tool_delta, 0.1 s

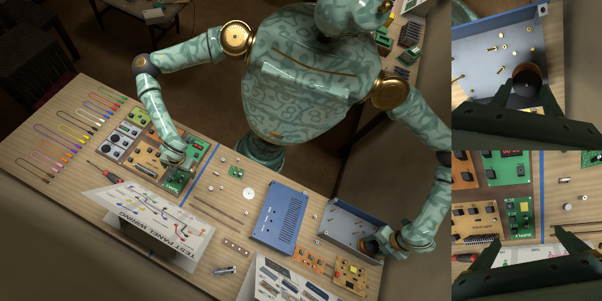R -97 904 350, 1 100 0, 94 -1 -33, 110. L 686 961 81, -6 100 -4, 60 0 -80, 55. Base. Camera 1034, 9 89 44, 100 -10 0

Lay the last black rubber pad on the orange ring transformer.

R500500500 L500500505500500500497 B500500500
